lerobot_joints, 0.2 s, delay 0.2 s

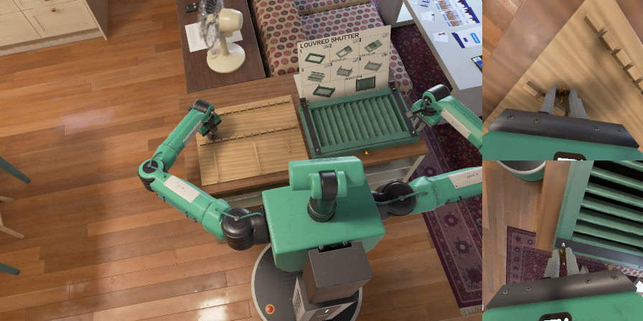R joints 108 90 -113 107 -91 84 -96, 449 -559 102, -1 1 -100, 92 40 0, 14. L joints 79 47 -91 85 -96 80 71, 653 318 24, -1 -1 -100, 55 -83 0, 27. Torso joints 611. Base. Camera -295 193 1504, 47 1 -88, -16 -98 -10
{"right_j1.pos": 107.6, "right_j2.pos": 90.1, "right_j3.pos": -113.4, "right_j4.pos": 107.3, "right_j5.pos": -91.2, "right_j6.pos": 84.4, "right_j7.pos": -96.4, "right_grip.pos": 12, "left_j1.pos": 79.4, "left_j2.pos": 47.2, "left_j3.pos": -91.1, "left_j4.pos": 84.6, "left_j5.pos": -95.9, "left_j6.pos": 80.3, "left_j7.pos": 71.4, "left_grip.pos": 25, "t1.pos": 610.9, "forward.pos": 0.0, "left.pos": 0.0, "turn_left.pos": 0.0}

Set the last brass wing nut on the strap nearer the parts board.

{"right_j1.pos": 107.6, "right_j2.pos": 90.1, "right_j3.pos": -113.4, "right_j4.pos": 107.3, "right_j5.pos": -91.2, "right_j6.pos": 84.4, "right_j7.pos": -96.4, "right_grip.pos": 0, "left_j1.pos": 79.4, "left_j2.pos": 47.1, "left_j3.pos": -91.2, "left_j4.pos": 84.4, "left_j5.pos": -95.9, "left_j6.pos": 80.2, "left_j7.pos": 70.9, "left_grip.pos": 0, "t1.pos": 610.8, "forward.pos": 0.0, "left.pos": 0.0, "turn_left.pos": 0.0}
